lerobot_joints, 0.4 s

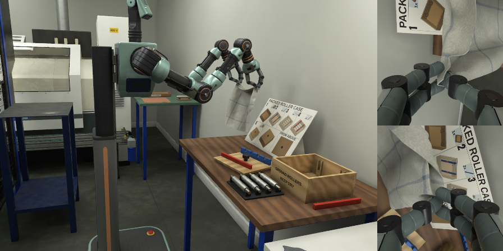R joints 57 -16 84 -8 -110 22, 685 -111 367, 51 11 -85, 83 -30 46, 0, tips 0 -7 145, 12 3 147, -12 1 146. L joints 57 -16 83 -10 -110 5, 685 109 366, 51 -9 -86, -86 -2 -51, 0, tips 0 7 146, 12 -3 148, -12 -1 146. Torso joints 782. Base. Camera -135 -1495 525, 29 92 -24, 95 -30 3
{"right_j1.pos": 57.0, "right_j2.pos": -15.5, "right_j3.pos": 84.2, "right_j4.pos": -8.3, "right_j5.pos": -110.0, "right_j6.pos": 21.5, "right_grip.pos": 0, "right_thumb_x.pos": 0.0, "right_thumb_y.pos": -7.1, "right_thumb_z.pos": 145.1, "right_index_x.pos": 11.5, "right_index_y.pos": 2.8, "right_index_z.pos": 146.9, "right_middle_x.pos": -11.5, "right_middle_y.pos": 1.2, "right_middle_z.pos": 145.7, "left_j1.pos": 57.4, "left_j2.pos": -16.1, "left_j3.pos": 83.4, "left_j4.pos": -10.1, "left_j5.pos": -110.2, "left_j6.pos": 5.1, "left_grip.pos": 0, "left_thumb_x.pos": 0.0, "left_thumb_y.pos": 7.1, "left_thumb_z.pos": 145.8, "left_index_x.pos": 11.5, "left_index_y.pos": -3.3, "left_index_z.pos": 147.6, "left_middle_x.pos": -11.5, "left_middle_y.pos": -0.6, "left_middle_z.pos": 146.5, "t1.pos": 782.0, "forward.pos": 0.0, "left.pos": 0.0, "turn_left.pos": 0.0}

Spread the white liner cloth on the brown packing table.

{"right_j1.pos": 56.9, "right_j2.pos": -15.7, "right_j3.pos": 84.8, "right_j4.pos": -8.7, "right_j5.pos": -110.3, "right_j6.pos": 21.4, "right_grip.pos": 0, "right_thumb_x.pos": 0.0, "right_thumb_y.pos": 5.4, "right_thumb_z.pos": 138.7, "right_index_x.pos": 11.5, "right_index_y.pos": -8.6, "right_index_z.pos": 141.3, "right_middle_x.pos": -11.5, "right_middle_y.pos": -6.9, "right_middle_z.pos": 141.7, "left_j1.pos": 57.2, "left_j2.pos": -16.2, "left_j3.pos": 84.1, "left_j4.pos": -10.1, "left_j5.pos": -110.6, "left_j6.pos": 5.0, "left_grip.pos": 0, "left_thumb_x.pos": 0.0, "left_thumb_y.pos": -7.5, "left_thumb_z.pos": 138.4, "left_index_x.pos": 11.5, "left_index_y.pos": 8.4, "left_index_z.pos": 142.2, "left_middle_x.pos": -11.5, "left_middle_y.pos": 8.7, "left_middle_z.pos": 142.2, "t1.pos": 782.0, "forward.pos": 1.1, "left.pos": -0.2, "turn_left.pos": 0.1}
